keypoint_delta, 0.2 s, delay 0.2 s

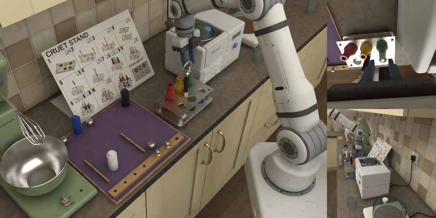R 108 836 1093, 16 98 -14, 67 0 74, 33. Base. Camera 1011, 1 70 71, 100 -1 0

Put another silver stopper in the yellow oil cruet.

R445498442501500500501499500 B500500500
